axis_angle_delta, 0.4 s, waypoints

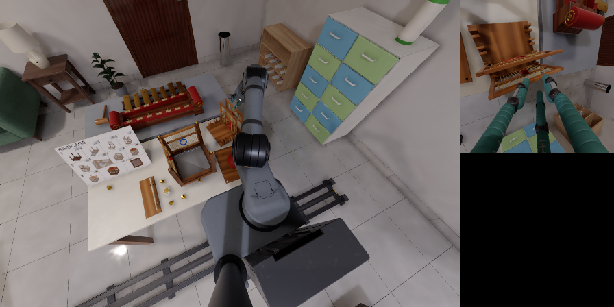R 765 -236 253, 47 8 -88, 66 63 41, 35. Base. Camera 1 142 1054, 45 -20 -87, -41 -91 0

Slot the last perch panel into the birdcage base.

position: -1.0 -0.2 -2.7; rotation: 0.25 0.70 -0.66 0.6
